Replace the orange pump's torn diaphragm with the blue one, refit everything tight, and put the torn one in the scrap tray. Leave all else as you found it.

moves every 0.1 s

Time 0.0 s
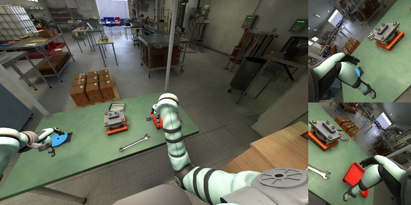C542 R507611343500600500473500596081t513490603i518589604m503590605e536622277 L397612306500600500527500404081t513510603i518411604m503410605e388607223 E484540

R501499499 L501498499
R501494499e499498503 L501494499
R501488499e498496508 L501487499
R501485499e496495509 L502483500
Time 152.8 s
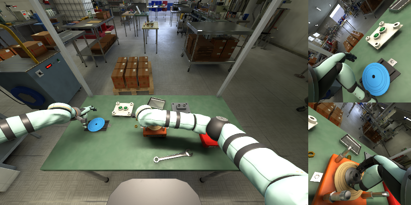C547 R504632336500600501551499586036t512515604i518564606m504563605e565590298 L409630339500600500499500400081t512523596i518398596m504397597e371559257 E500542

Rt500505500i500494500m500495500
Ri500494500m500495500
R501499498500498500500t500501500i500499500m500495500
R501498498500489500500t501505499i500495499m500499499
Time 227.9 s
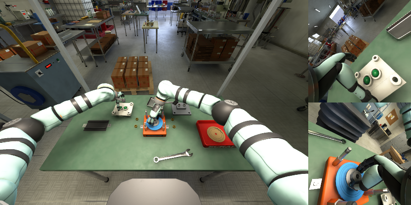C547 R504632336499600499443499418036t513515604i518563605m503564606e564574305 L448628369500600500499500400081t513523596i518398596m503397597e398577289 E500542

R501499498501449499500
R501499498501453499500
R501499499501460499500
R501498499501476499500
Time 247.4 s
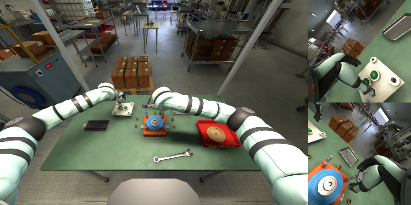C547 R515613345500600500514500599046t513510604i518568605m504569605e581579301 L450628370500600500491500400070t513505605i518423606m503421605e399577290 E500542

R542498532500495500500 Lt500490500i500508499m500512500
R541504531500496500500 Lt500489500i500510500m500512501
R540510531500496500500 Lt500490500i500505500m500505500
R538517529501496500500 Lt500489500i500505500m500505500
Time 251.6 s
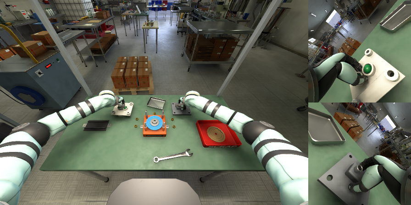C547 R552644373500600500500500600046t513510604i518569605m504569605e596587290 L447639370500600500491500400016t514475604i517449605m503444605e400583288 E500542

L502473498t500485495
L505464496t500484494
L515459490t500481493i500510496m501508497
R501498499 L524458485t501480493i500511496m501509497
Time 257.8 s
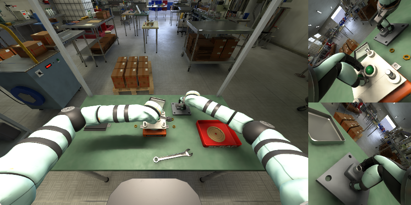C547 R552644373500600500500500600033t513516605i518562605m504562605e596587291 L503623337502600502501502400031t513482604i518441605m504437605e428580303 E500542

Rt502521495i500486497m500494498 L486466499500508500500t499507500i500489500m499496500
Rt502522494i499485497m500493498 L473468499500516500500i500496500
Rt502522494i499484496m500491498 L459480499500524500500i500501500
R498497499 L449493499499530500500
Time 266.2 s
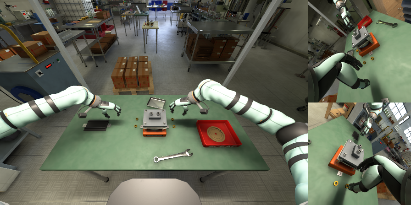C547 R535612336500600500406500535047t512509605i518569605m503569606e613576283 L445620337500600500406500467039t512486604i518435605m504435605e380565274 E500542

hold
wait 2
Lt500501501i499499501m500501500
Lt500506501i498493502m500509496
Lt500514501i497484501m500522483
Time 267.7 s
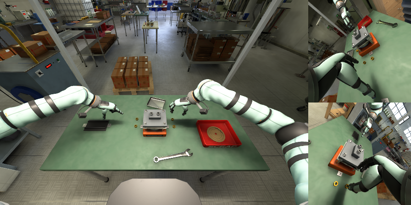C547 R535613336500600500406500535048t512508605i518571606m503567605e613576283 L445620337500600500406500467060t512510603i512411604m505463563e380565274 E500542

Rt501483499i496517498m501472469
Rt500485498i496514497m501478467
Rt500490498m501490476
Ri499503499
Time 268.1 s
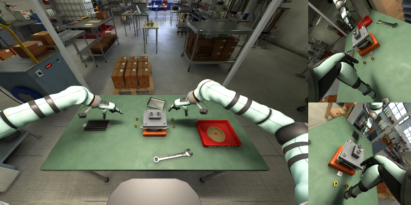C547 R535613336500600500406500535059t513491604i513588604m505537569e613576283 L445620337500600500406500467060t512510603i512411604m505463563e380565274 E500542

Rm501499494
Rm500500496
hold
Rm500500499
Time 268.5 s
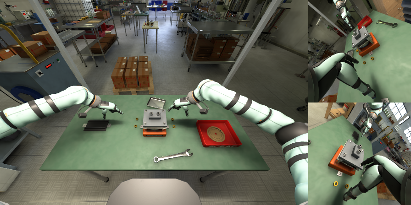C547 R535613336500600500406500535061t512490603i513589603m505537563e613576283 L445620337500600500406500467060t512510603i512411604m505463563e380565274 E500542

hold
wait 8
R502509498500497500500t500507502i500493502 L511505498500503500500t500499501i500502501
R504520497500493500500t500513502i500486502 L524513497500507500500t500493501i500507501
R506531496500489500500t500516501i500483501 L535518497500511500500t500489501i500511501
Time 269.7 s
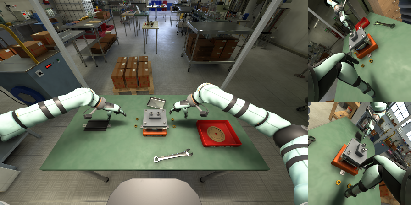C547 R536619336500600500404500528047t513498605i513579605m505537563e613579282 L452624337500600499403500474055t512507604i513416605m505463563e383568277 E500542

R507538496500487500500i500487500 L542522497501513500500t500488501i500512501
R506540496500487500500t500509500i500489500 L543525496501513499500i500513500
R505538496500489500500t500511500i500488500 L538526496500512500500t500494499i500512500
R503530496500494500500t500512500i500488500 L523525497500507500500t500496498i500511500
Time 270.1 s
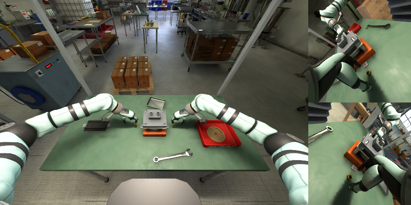C547 R538637334500600500401500511026t513512605i513563605m505537563e609588279 L469636335500600499400500493035t512495605i513432605m505463563e394578285 E500542

R501520497t500510500i500495500 L508521498t500493499i500512500
R500509499t500504500i500498500 L501511498t500490500i500505500
Rt500504499i500493499m500500499 Lt500489500i500506500
Rt500501500i500498500m500499500 Lt500489500
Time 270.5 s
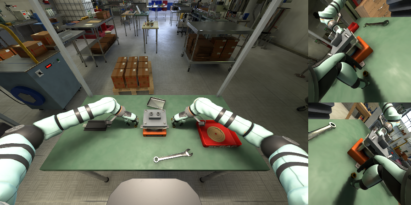C547 R539641334500600500401500510015t513519604i513557605m505537562e608591279 L470641335500600500400500493020t512485605i513440606m505463563e397582286 E500542

R500498499t500505499i500496499m500500499 Lt501497500i501507499m500500499
Rt501514497i501489497m500500498 L500499499t501500500i500501500
Rt500502500i500498500m500501500 Lt500499500i500501500
Rt500497501i500504501m500500501 Lt500491498i500507498m500500499
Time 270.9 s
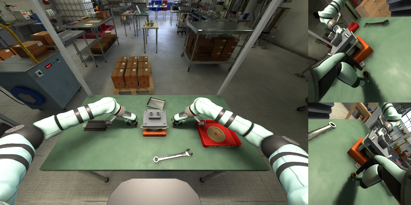C547 R539641334500600500401500510005t513526604i513551604m505537561e608591279 L470641335500600500400500493016t513482605i513443605m505463562e396582285 E500542

Ri499507502 Lt500498500i500499500m500500501
L500498499t500499500m500500501
hold
Ri500501500
L499498499
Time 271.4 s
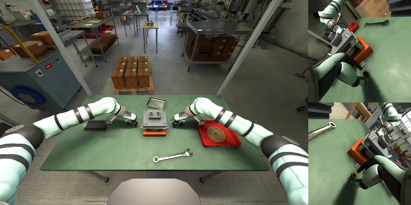C547 R539641334500600500401500510013t513521605i513557605m505537562e608591279 L470641335500600500400500493013t513479604i513443605m505463563e397582285 E500542

hold
hold
hold
R493506502500498500500 L506507503500505500500
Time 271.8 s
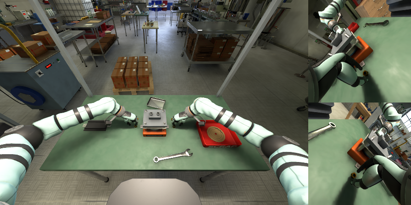C547 R538641335500600500400500510013t513521605i513557605m505537562e608591279 L470641336500600500400500494013t513479604i513442605m505463563e396582285 E500542

R487514504500497500500 L511514505500510500500
R490515503 L508515503500508500500
R496512501 L502512500
R500506499 L500506499
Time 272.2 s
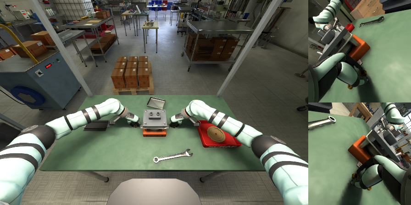C547 R535648336500600500400500508013t513521605i513557605m505537562e603594280 L473648337500600499400500503013t513479604i513443605m505463563e402587287 E500542

hold
Li499500500
R500500499
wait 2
Rt500506500i500495500 Lt500495500i500504500
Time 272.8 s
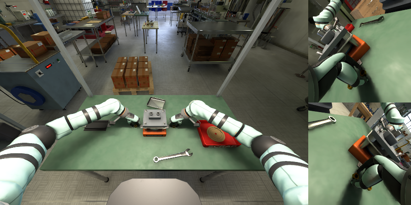C547 R535648336500600500400500508013t513521605i513557605m505537562e603594280 L473648337500600500400500503013t513479604i513443605m505463563e403587288 E500542

hold
Rt500506500i500495500 Li500505500
Rt500502499i500498499 L500500499t500496500i501505500
Rt500506498i501493498m500500499 Lt500499500i501503500
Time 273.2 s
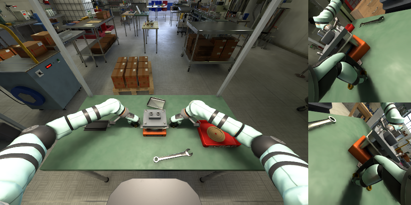C547 R535648336500600500400500508006t513526605i513554605m505537562e603595281 L473648337501600500400501503007t513474604i513446606m505463563e403587288 E500542

Rt501509497i502490497m500500497 Lt500495499i501507498m500500498
Rt501510497i502490497 Lt500491497i501510496m500500497
Rm500500497 L499499499i501510497
R501494499i501491498m500500497 L500494499m500500497
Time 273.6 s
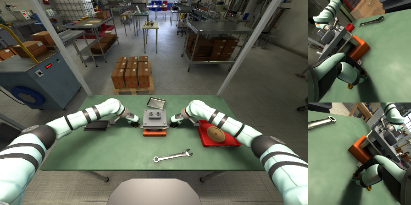C547 R535648336500600500400500508004t513528604i514553605m505537559e603594280 L473648337500600500400500503005t513473604i513448605m505463560e403587288 E500542

R501487498 L500486499t501491498
R500476499m500500497 L500473499m500500497
R500466499500499500500 L500462498500499500500e491477505
R498458497500495500500 L503457496500493500500
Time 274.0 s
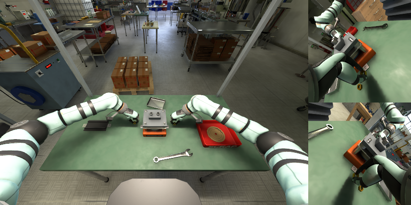C547 R535636336500600500400500506004t513528604i513553605m505537556e605590282 L473635337500600500400500500005t513473604i513448605m505463557e399581289 E500542

R494455496500488500500i501491497m500500498 L507455495500484500500m500500498
R488458492500475500500 L511458491500470500500
R483463489500462500500 L515463488500459500500
R480469488499456500500m500501498 L518471487499455500500m500500498
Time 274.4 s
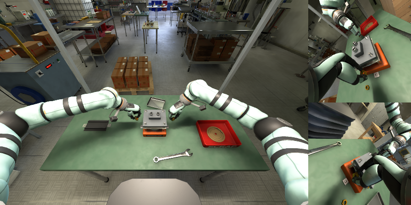C547 R529619332500600501407500463004t513528604i513552605m506537554e602580290 L478618333499600500412499453005t513473604i513448605m505463555e393568289 E500542

R480475488499455500500 L519479487499454499500e509498509
R480485488499455500500 L519488488500453499500
R481494488500456500500 L518495488500453500500m500499498
R482498488500457500500 L517498488500453500500
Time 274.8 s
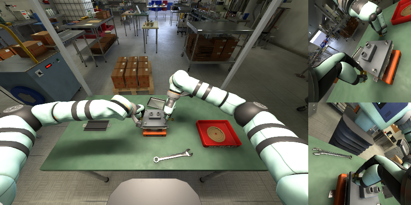C547 R520614327500600500452500412005t513528604i513552605m506538552e586573301 L487614328500600499464499407005t513473604i513448605m505462553e402568295 E500542

R484501489500459500500 L516501489500455500500
R490505492500467500500 L511505493501464500500
R496508496500477499500 L505509496501475501500
R499506498500488499500 L502506497500487501500
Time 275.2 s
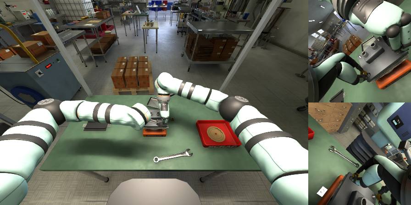C547 R516617325500600500495500400005t513528604i513552605m506538552e573570305 L490617325500600501511501401005t513473604i513448605m505462552e417570303 E500542

L500501498499495500500
L500499499499499500500
L500499499
hold
hold
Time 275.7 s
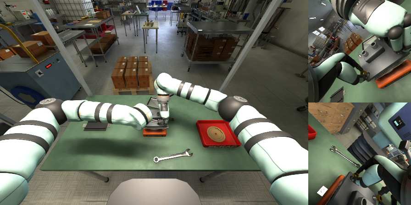C547 R516617325500600500496500400005t513528604i513552605m506538552e572570306 L490617325500600500513500401005t513473604i513448605m505462552e418570303 E500542

R501501500 L501501500
R502503502 L501504500
R502505501 L501505499
R501506500500502500500 L501506499500502500500
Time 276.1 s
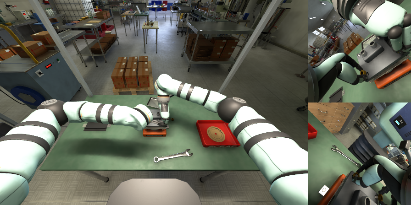C547 R517619326500600500495500400005t513528604i513553605m506538552e572571306 L491619326500600500512500401005t513473604i513448605m505462552e419571303 E500542

R501503500501512500500 L501504500500512500500
R501500499501524500500 L500500500500525500500
R501499499500536500500t502507498e525517489 L500498500500538500500
R502499499500546500500 L501498500500548500500
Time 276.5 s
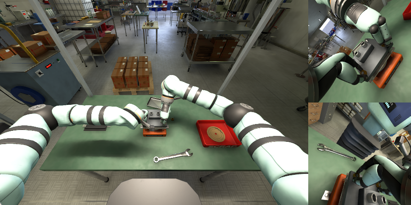C547 R517620325501600500454500411005t512528604i513553605m506538552e578576303 L491620326499600499468499405006t514474605i513449605m505462552e411573299 E500542

R502500498501550501500 L501498500501551499500
R501500497501551501500 L501498500500551499500
R501499497500552501500 L501498499500548499500
R501499497500552501500 L501497499500545499500
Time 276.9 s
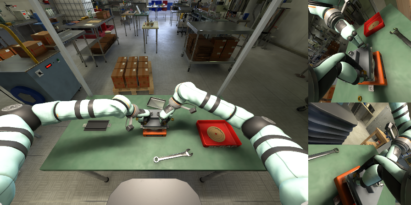C547 R517620325501600500405501469005t512528604i513553605m506538552e595583293 L491620325499600500412499452006t514473605i513448605m505462552e401567295 E500542

R500499497500552501500 L501497498500545499500
R500499497501552501500e520507482 L501497497500545499500
R500499497501551501500 L501498498500548499500
R500499498500551501500 L500498498500552499500
